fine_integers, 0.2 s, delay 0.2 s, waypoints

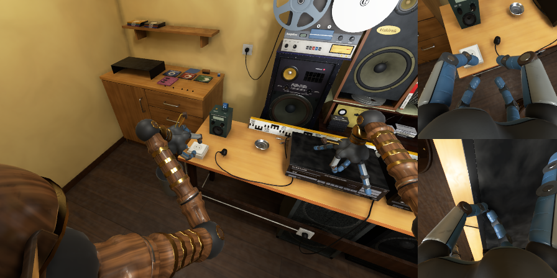R 884 -307 116, 0 0 -100, 68 -74 0, 6, tips 0 -12 179, 142 0 161, -1 14 179, -145 0 158. L 700 367 197, 66 -24 -71, 23 -84 50, 62, tips 0 41 179, 40 0 178, 0 -40 179, -41 0 179. Camera 116 32 814, 69 29 -66, 39 -92 0
88386,-30742,11577,29229,11408,-43,587,0,-1196,17887,14185,-2,16127,-146,1351,17943,-14482,14,15839,70011,36661,19673,25173,5596,8930,6190,0,4123,17904,4029,-10,17838,7,-4028,17853,-4072,-7,17900

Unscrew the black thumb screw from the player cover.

88388,-30728,11497,22578,21869,-7,0,0,-455,17399,13127,-3,16987,154,-49,17143,-13115,15,16862,70019,36651,19681,25172,5590,8926,6199,0,4178,17869,4057,-18,17849,61,-4080,17835,-4116,4,17909
